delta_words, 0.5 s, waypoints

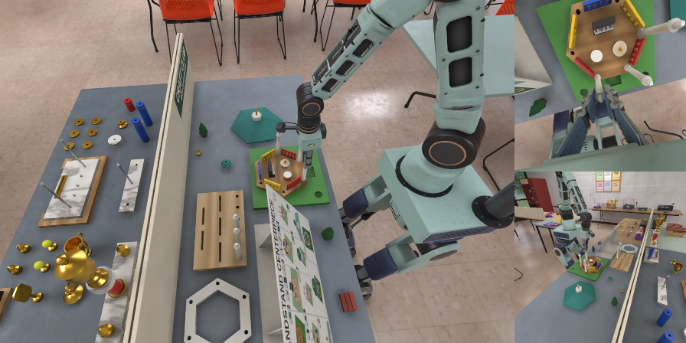R 154 745 569, 11 99 6, -8 -5 100, 17. Base. Camera 1659, -2 82 58, 100 2 0

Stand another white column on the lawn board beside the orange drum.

R down 8 close 10 B500500500
